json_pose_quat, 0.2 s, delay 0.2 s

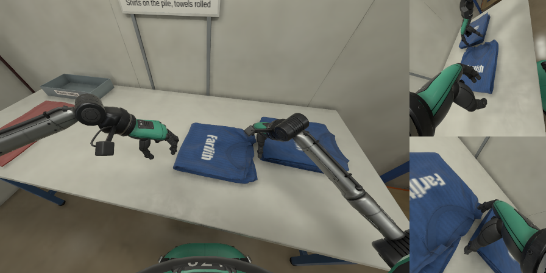R 497 -208 883, 0 -1 -100, 100 7 0, 96, tips 15 -12 123, 24 106 124, 6 106 125, -10 40 66, -22 39 60. L 392 138 963, 1 0 -100, -39 92 -1, 52, tips 15 -13 124, 24 -80 125, 6 -80 125, -10 -40 66, -21 -39 60. Base. Head 0 43. Camera 117 0 1343, 67 0 -74, 0 -100 0
{"right": {"position": [0.497, -0.208, 0.883], "rotation": [0.005, 0.683, 0.730, -0.002], "gripper": 0.096, "thumb": [0.015, -0.012, 0.123], "index": [0.024, 0.106, 0.124], "middle": [0.006, 0.106, 0.125], "ring": [-0.010, 0.040, 0.066], "little": [-0.022, 0.039, 0.060]}, "left": {"position": [0.392, 0.138, 0.963], "rotation": [0.002, -0.200, 0.980, -0.002], "gripper": 0.052, "thumb": [0.015, -0.013, 0.124], "index": [0.024, -0.080, 0.125], "middle": [0.006, -0.080, 0.125], "ring": [-0.010, -0.040, 0.066], "little": [-0.021, -0.039, 0.060]}, "base": [0.000, 0.000, 0.000], "head": [0.001, 0.752]}

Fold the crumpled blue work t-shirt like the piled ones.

{"right": {"position": [0.511, -0.204, 0.899], "rotation": [0.005, 0.656, 0.755, -0.003], "index": [0.024, 0.106, 0.125], "little": [-0.021, 0.039, 0.060]}, "head": [-0.001, 0.751]}
